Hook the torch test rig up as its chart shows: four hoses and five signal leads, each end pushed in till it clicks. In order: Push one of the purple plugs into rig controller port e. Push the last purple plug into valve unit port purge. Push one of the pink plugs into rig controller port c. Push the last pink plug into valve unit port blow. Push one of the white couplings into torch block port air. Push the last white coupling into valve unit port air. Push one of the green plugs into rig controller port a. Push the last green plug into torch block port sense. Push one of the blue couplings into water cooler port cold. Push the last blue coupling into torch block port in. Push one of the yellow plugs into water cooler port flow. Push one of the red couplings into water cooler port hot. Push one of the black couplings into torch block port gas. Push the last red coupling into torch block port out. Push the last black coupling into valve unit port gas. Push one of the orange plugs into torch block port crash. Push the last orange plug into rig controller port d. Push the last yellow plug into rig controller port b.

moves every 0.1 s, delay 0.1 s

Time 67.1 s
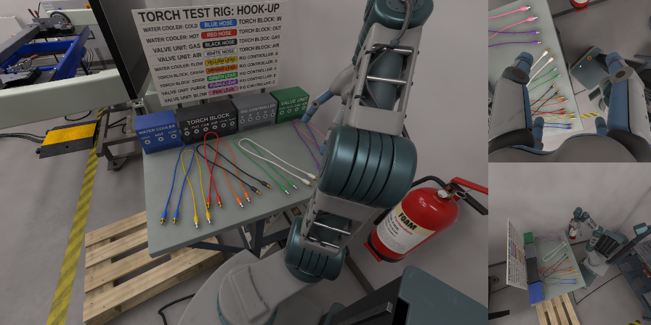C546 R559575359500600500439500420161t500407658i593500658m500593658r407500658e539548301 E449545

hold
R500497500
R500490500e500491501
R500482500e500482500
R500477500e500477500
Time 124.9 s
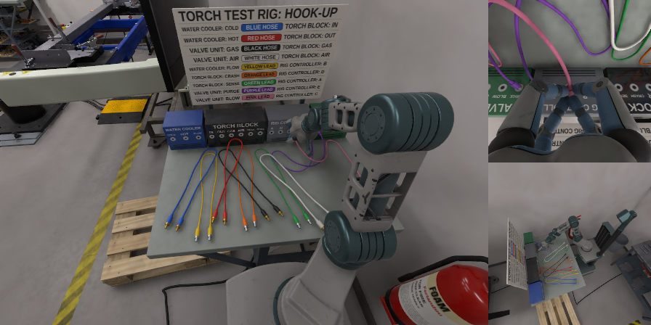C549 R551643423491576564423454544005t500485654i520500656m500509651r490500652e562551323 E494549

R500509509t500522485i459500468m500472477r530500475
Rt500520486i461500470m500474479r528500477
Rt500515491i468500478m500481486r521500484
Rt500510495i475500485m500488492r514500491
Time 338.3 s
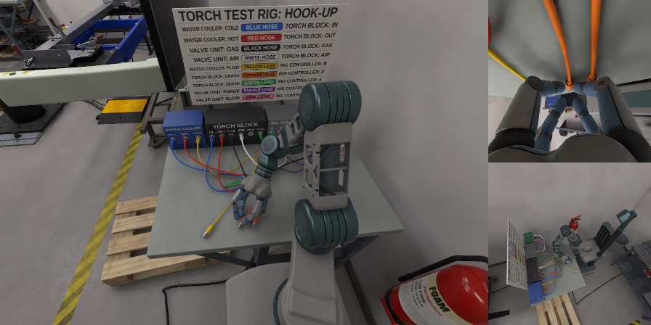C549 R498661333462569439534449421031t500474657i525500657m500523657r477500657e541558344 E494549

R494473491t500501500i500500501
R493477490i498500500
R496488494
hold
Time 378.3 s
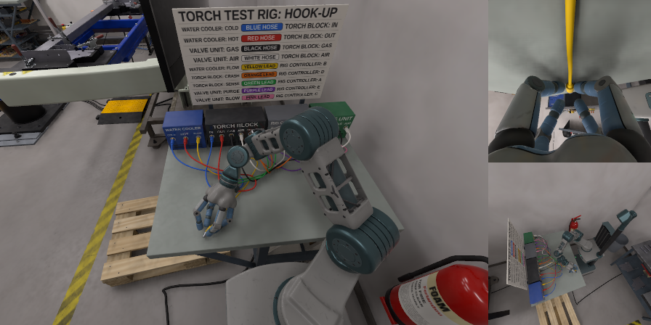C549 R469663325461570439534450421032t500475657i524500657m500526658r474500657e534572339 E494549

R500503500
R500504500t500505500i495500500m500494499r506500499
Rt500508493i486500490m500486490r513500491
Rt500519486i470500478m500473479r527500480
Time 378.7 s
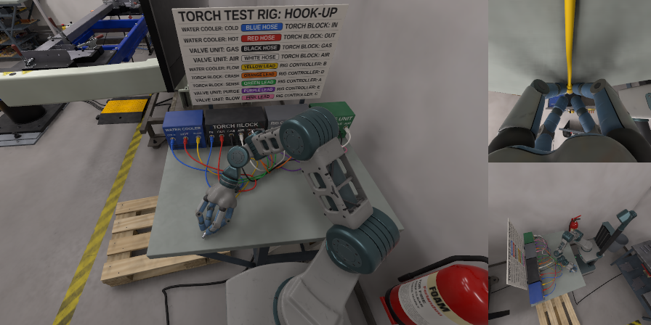C549 R469664325461570439534450421017t500481659i520500659m500516658r484500658e534572340 E494549

Rt500526481i461500468m500466471r534500471
Ri462500470m500471476r529500476
R499499501t500524484
R499494507500503498500i462500470
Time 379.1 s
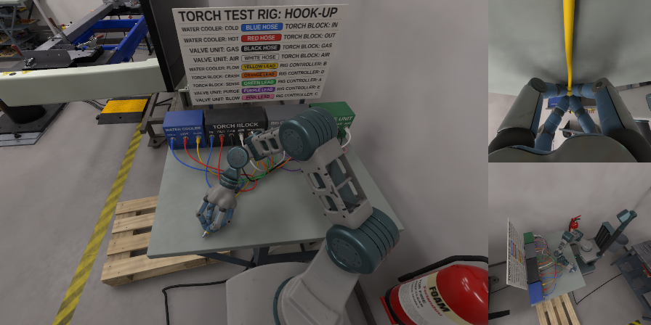C549 R469664325462570439534449421007t500483655i518500655m500508651r491500651e534573340 E494549

R498488514501507495500t500522486i465500473m500475480r525500480
R499486516503514490500t500517490i471500481m500482487r519500487
R501486515505521485500t500512494i479500487m500489493r512500493
R503485515506527483500t500513493i477500486m500487492r513500491
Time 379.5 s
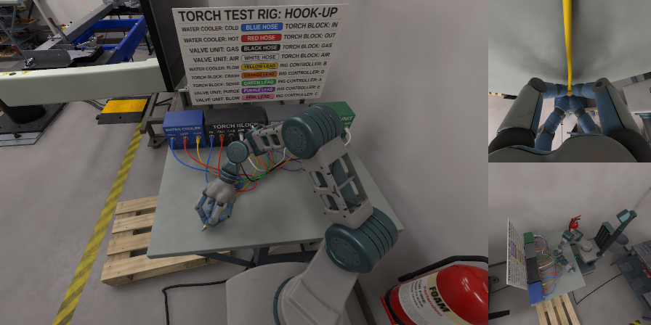C549 R469661329461574445521449417007t500482655i518500655m500508651r491500651e535569337 E494549

R505485516506531483500t500517491i473500482m500482488r518500487
R506486517507533484500t500520488i468500478m500478484r522500483
R507487516507534486500t500522486i465500474m500475480r525500480
R508488516507534488500t500525483i462500470m500472476r528500476
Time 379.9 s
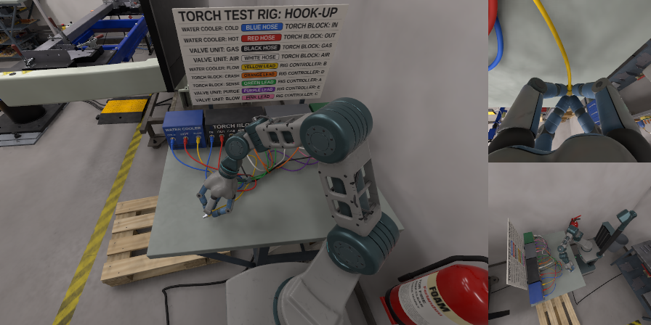C549 R470655337462587470471458414008t500482655i518500655m500508651r491500652e541558324 E494549

R510489516508535490500t500524484m500472477
R510490515509536493500r528500477e513491471
R511490515509536495500e512494474
R512490515509536497500
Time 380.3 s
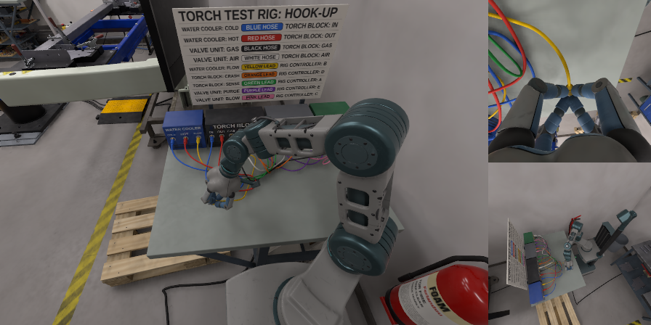C549 R474651345466594499427473438005t500484653i517500655m500508651r491500651e548552312 E494549

R512491515510536499500
R512492515511535502500
R513493514512535504500t500522486i465500473
R513494514513535506500
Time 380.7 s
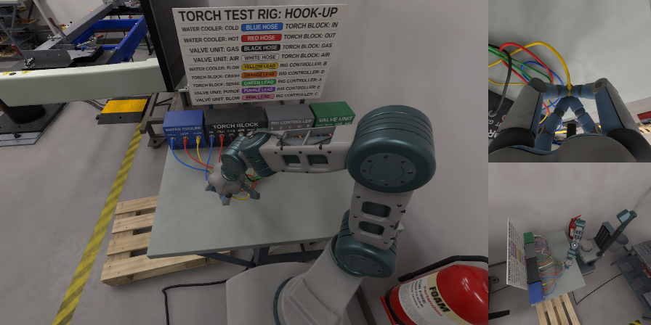C549 R480647352474592528404479480005t500484653i515500654m500508651r491500651e551550304 E494549

R513494514513534508500
R513495514514533510500e486500499
R516495516515531512500e483499504
R522493524513525511500
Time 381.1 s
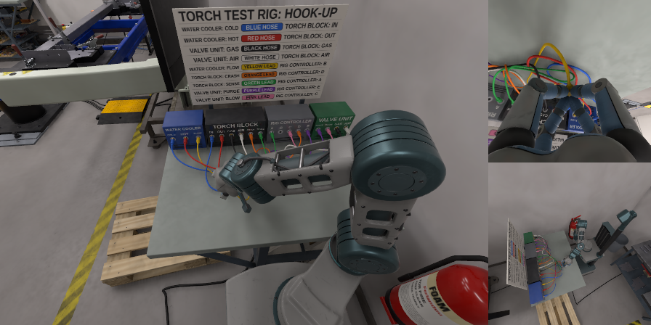C549 R486644359484582555409467524005t500484653i515500654m500508651r491500651e548550302 E494549

R533491533510518508500
R543490540506510505500
R548490545
R550492547t500519488i469500477m500476481r524500481
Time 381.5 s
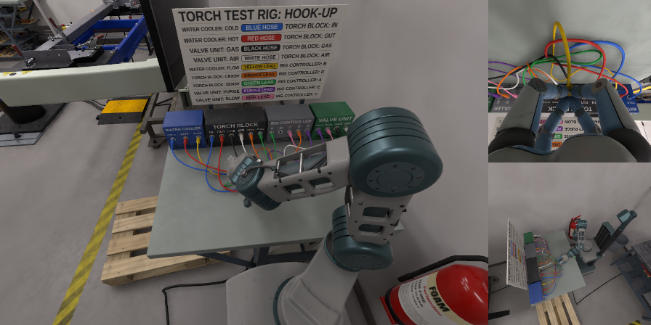C549 R499640373491571569424450541005t500484653i515500654m500508651r491500651e550549303 E494549

R551495547t500522486i465500473m500473477r528500477
R550498548
R549501549
R547506550
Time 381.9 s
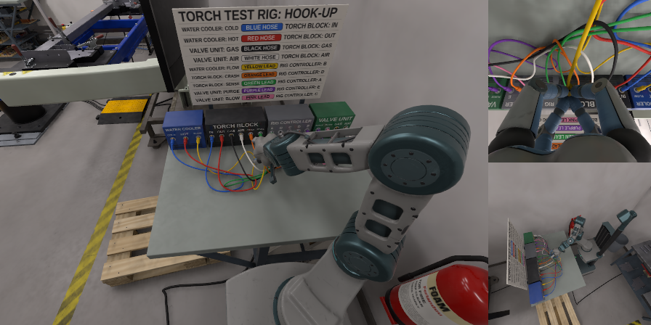C549 R519638394492571570424450542005t500484653i515500654m500508651r491500651e560548304 E494549

R543511551
R534517550e504516536
R524521545e502519538
R513520534e499517533
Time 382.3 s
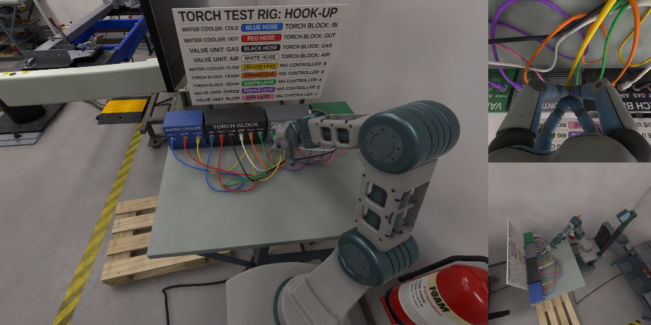C549 R537642415492571569424450542005t500484653i515500654m500508651r491500651e562552316 E494549

R503516523e497512524
R499509511e498507512
R499503503
Rt500520487i468500476m500475480r525500480
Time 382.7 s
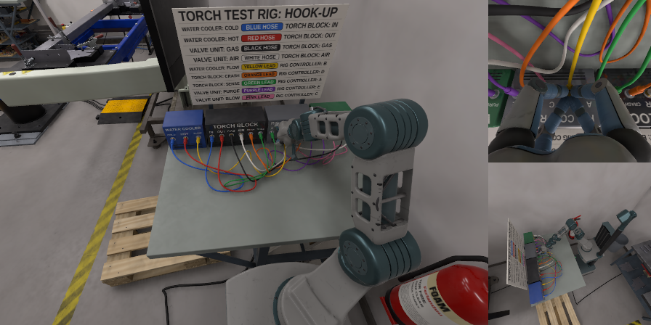C549 R540649426491571569424450542005t500484653i515500654m500508651r491500651e561558326 E494549

Rt500515492i474500483m500482487r519500487
Rt500510495i482500489m500489493r512500492
Rt500507497i487500493m500493496r507500496
hold
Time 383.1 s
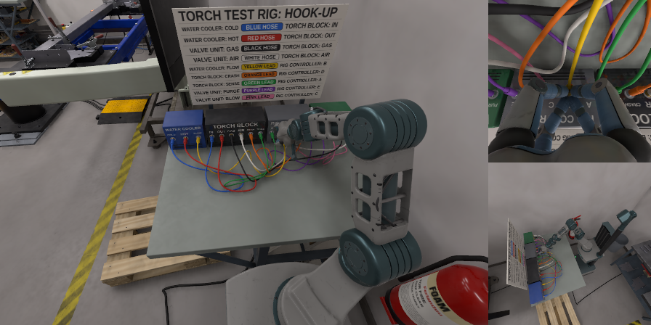C549 R540649426491571570424450541006t500484654i516500654m500508651r491500652e561558326 E494549

hold
R499500502495498499500
R498500504490496499500
R498500504492497499500t500509496i484500491m500490494r511500494
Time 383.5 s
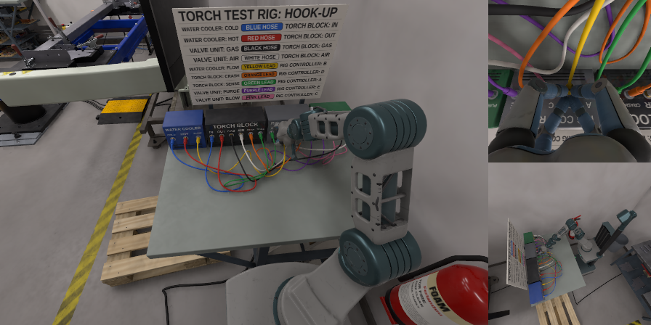C549 R540649426491573568423452542007t500483654i516500654m500509652r490500652e561558327 E494549

Rt500507496i486500492m500492495r508500494
hold
hold
Rr508500495
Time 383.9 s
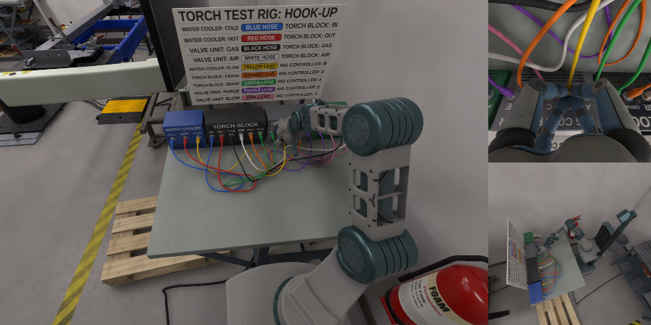C549 R540649427490578562421456543007t500483654i516500654m500509652r490500652e561558328 E494549

hold
hold
R500499501501500500500
R500498502
R500499503501500500500
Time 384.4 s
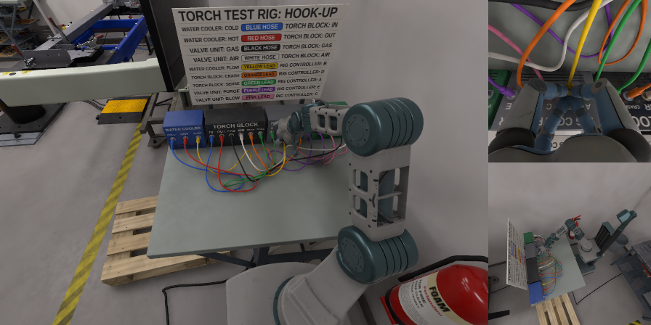C549 R540649427490577563421455543007t500483654i516500654m500509651r490500651e561558328 E494549

R499500505
R499500505
R500499504
R500499504t500509496i484500491m500490494r511500494
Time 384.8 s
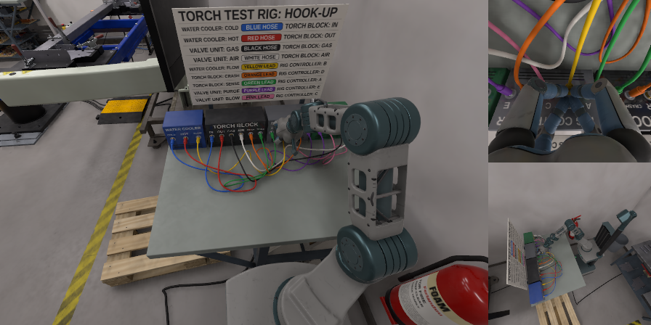C549 R539649429490577563421455543007t500483654i516500654m500509651r490500651e561559329 E494549

R500500504t500512494i480500488m500486491r515500491
R500500504t500515492i476500485m500482488r519500488
Rt500518490i472500481m500478484r522500484
Rt500520487i469500476m500475480r525500480
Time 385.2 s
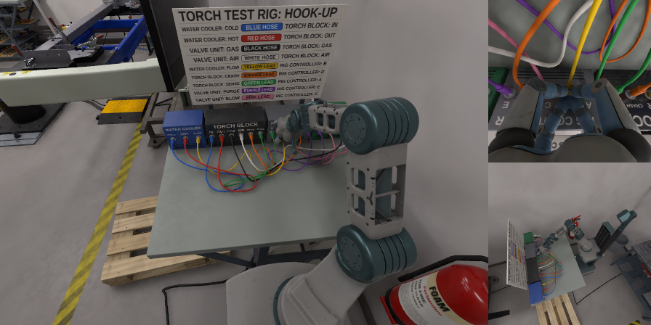C549 R539648430490577563421455543006t500483654i515500654m500508651r490500651e560559330 E494549

Rt500523485i465500473m500472477r528500477
hold
hold
R500500504
hold
hold
R500499504
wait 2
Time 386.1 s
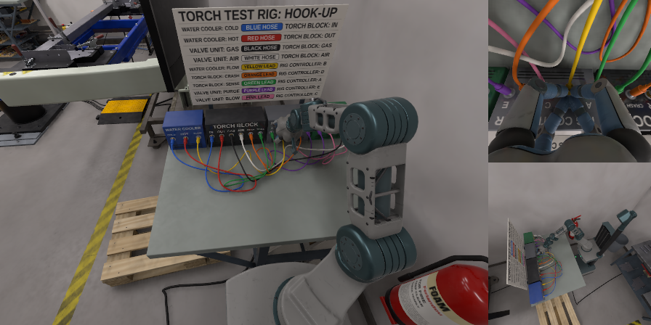C549 R539648430490577563421455543006t500483654i515500654m500508651r491500651e560559330 E494549

R500500505
R500500506
R500499507
R500499508
